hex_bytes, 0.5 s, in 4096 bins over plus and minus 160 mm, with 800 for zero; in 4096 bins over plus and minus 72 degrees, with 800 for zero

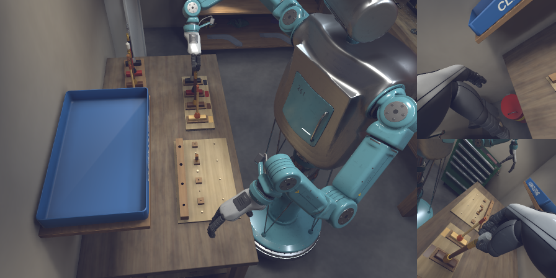R -20 856 1092, 1 100 -6, 4 -6 -100, 9, tips 16 35 124, 24 60 125, 6 59 125. L 93 812 380, 0 100 0, 91 0 43, 96, tips 15 12 123, 21 -106 124, 4 -106 125. Base. Camera 1104, 3 77 63, 100 -4 0

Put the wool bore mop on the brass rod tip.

81C7FB8028057C7BDBFFF800800800800800800800800800800800800800800800000800800800800800800800800800800800800
